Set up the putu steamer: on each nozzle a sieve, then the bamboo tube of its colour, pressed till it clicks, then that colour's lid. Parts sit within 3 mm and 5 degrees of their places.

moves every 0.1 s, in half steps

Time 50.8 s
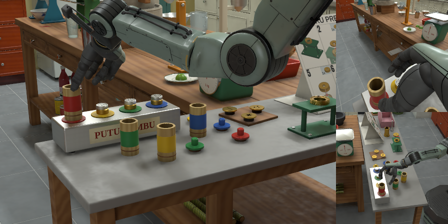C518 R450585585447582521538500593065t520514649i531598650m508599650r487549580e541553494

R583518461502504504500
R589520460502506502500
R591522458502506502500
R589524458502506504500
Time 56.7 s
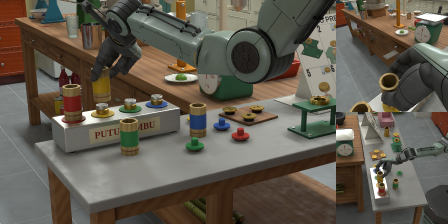C518 R457584599445579527545500589036t519528648i531583650m508583650r486551568e543552499

R500514502502500506500
R502516500502500504500
R500512500
R500514500
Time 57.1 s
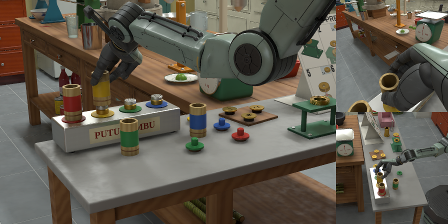C518 R457587599443577528545500589036t519528648i531583650m508583650r486551568e544553498

R500514500
R500518500
R500518498
R500510498
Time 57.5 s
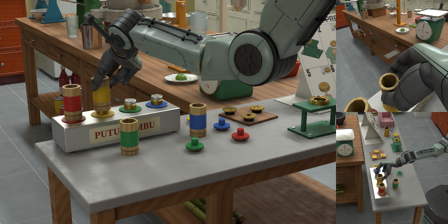C518 R457590599443577528545500589036t519528648i531583650m508583649r486551568e544553498

hold
hold
R500508500
R500516500
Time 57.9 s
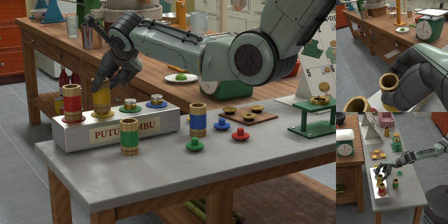C518 R457591599443577528545500589036t519528648i531583650m508583649r486551568e544553498

R500520500
R500518500
R502524500
R500528500
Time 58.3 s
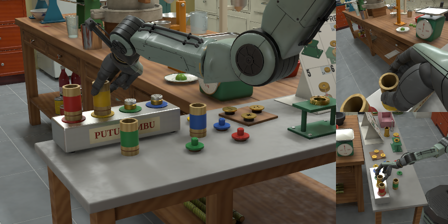C518 R457593599443577529545500589036t520528648i531583650m508583649r486551568e544553498

R498532502
R498534502
R498534502
R498532502
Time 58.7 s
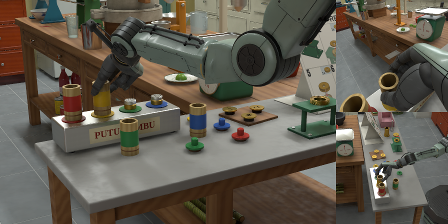C518 R457593599442576529545499590036t521528648i531583650m508583649r486551568e544553498

R498524502
R498512502
R498502502
R498494502
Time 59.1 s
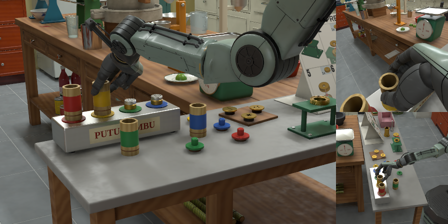C518 R457593599443577528545500589036t520528648i531583650m508583649r486551568e544553498

R498492502
hold
hold
R498498502t502523494i499488497m500489496
Rt501500500i500499500m500499500
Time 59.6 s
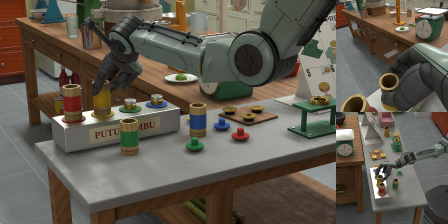C518 R457593599444578528545500589036t520528648i531583650m508583649r486551568e544553498

R500500500t500499500i500501500m500501500
R498500500
R498500500t500501500i500501500m500501500
Rt501500500i500501500m500501500
Rt501496500i500505500m500505500r500500501
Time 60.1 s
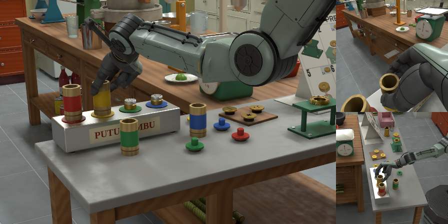C518 R457593599443577528545500589041t519525649i531585650m508585650r486551568e544553498

Rt501493500i500508500m500509500r500498506
Rt500491500i500510500m500511500r500499506
Rt500492500i500509500m500510500r500499507
Ri500505500m500505500r500499506
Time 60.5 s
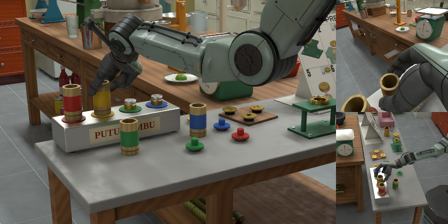C518 R457593599443577528545500589062t520516649i531596650m508597650r487549574e544553498

Rt500498500m500501500r500499505
R502496498
R506488496
R512476493
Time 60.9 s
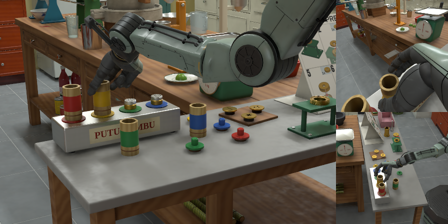C518 R457592599443577528545500589065t520514649i531598650m508598650r487548579e544553497

R521464489
R529466482
R538484470
R545506455
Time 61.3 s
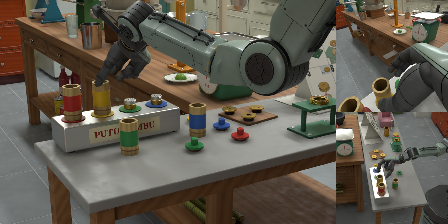C518 R464585594443577528545500589065t520514649i531598650m508598650r487548579e550557493

R552524441500498500500
R554536433
R553544429500498502500
R546544435
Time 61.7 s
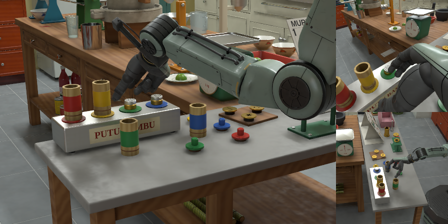C518 R476592580443577528544500590065t520514649i531598650m508598650r487548579e563565481

R538542444502498500500
R525536462
R511528479
R503516492
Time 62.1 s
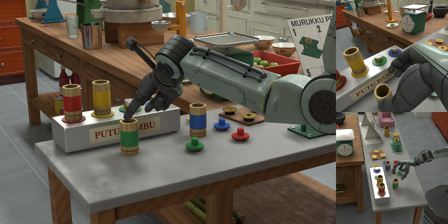C518 R482600571442577528543499590065t520514649i531598650m508598650r487548579e572567473

R500508498
hold
hold
hold
R490516505t500504500i500497500m500497500
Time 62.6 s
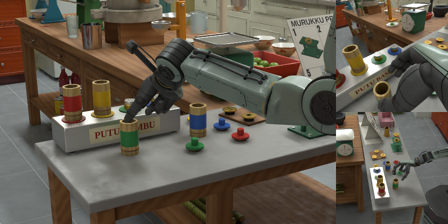C518 R482601571442577528543500590065t520514649i531598650m508598650r487548579e572567473

R479534511t500506500i500495500m500495500
R477540511i500495500m500495500
R481538509t500504500i500495500m500495500
R488526507t500504500i500495500m500495500
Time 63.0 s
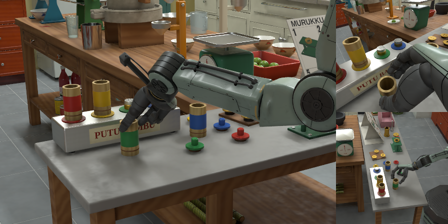C518 R477609573442577528543500590054t520519649i531592650m508592650r487548579e568566475

R492516503i500494500m500495500
R496508502t499504500i500494500m500495500
Rt499504500i500494500m501495500
Rt500504500i500494500m501495500
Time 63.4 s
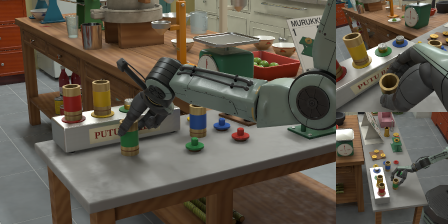C518 R476611574442577528543500590042t519524649i531585650m508586650r487548579e567566476

Rt500504500i500494500m500495500
Rt501509499i499495499m500496499
R500494500t502526494i498489497m499490496r500501497
R500486500t504541486i498482494m499483493r500500496
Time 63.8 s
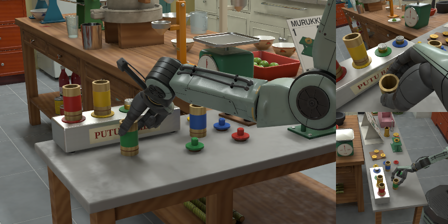C518 R476611574442577528543500590038t519525649i531581650m508583650r487548579e567566476

R500478500t505543484i498480493m499481492
R500470500t505544484i497477493m499478492r500500497
R501456508t504543484r500500497
R503442518500498500500r500500497
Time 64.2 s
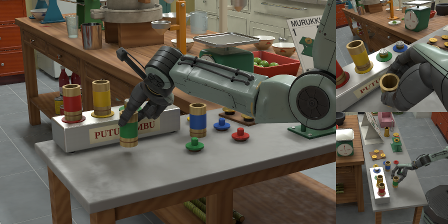C518 R476604575442577528543500590036t520527649i531581650m507583650r487549574e567566476

R504432534i497477492r500501497
R503426550498498498500
R500430566498498498500r500501497
R495440576498496498500
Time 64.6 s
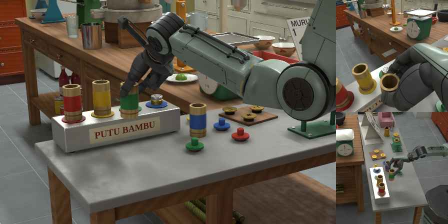C518 R477590583442577527542500591036t520527649i531581650m507583650r487550571e562564484

R494454584500496496500r500501498
R494466586
R495484578500498498500r500502499
R496500564
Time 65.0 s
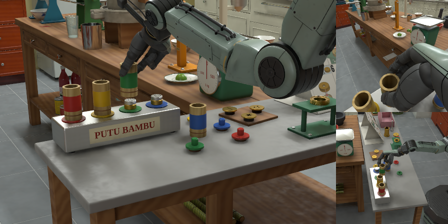C518 R475581603443579524539500592036t520527649i531581650m507583650r486551568e554557497

R498512538
R497516516500500500500
R498512502
hold
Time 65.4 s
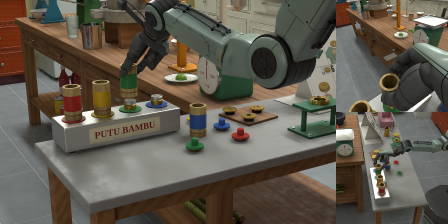C518 R475584609444579524539500592036t520527649i531581650m507583650r486552568e553555501

hold
hold
R500506502500500498500
R502510504498500496500
